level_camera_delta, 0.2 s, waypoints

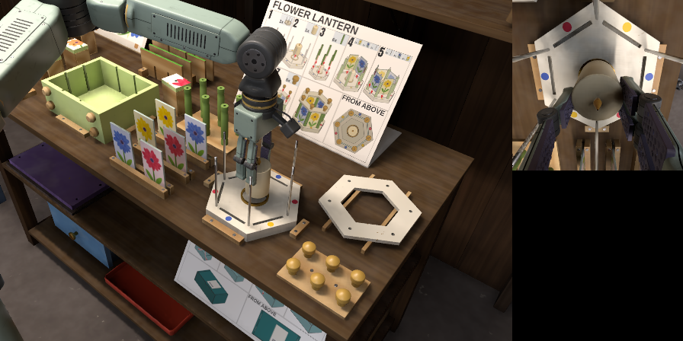R 25 593 722, 0 100 0, -62 0 -79, 48. Camera 701, 3 64 77, 100 -4 0

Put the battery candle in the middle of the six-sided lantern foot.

R496515504500500500491
